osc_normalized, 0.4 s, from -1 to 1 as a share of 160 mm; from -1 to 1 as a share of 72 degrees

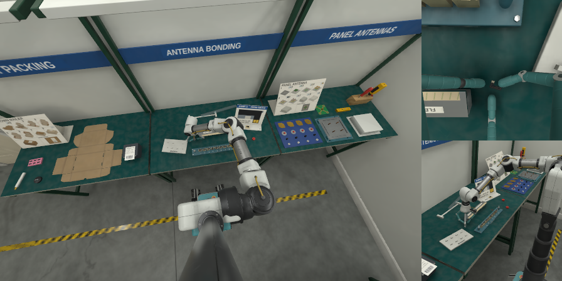R 604 44 -15, 0 0 -100, 49 87 0, 28, tips 0 -20 167, 17 10 168, -18 10 168. Base. Camera 40 -13 1161, 41 -6 -91, -16 -99 0

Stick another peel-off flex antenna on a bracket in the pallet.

[-0.041, 0.042, -0.008, 0.002, 0.040, -0.231, 0.68, 0.000, 0.000, 0.000, 0.000, 0.000, 0.000, 0.000, 0.000, 0.000, 0.000, 0.000, 0.000]
